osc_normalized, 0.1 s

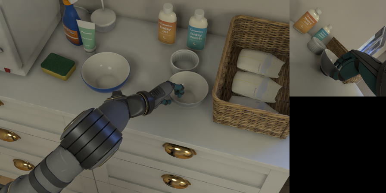R 557 -219 55, 41 -34 -85, 66 -53 53, 21, tips 13 22 105, 18 55 106, 3 57 105. Camera -131 -357 998, 57 18 -80, 29 -96 -1

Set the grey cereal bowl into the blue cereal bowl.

[0.000, 0.000, 0.000, 0.000, 0.000, 0.000, 0.58, 0.000, 0.000, 0.000, 0.000, -0.017, -0.006, 0.000, -0.010, 0.000]
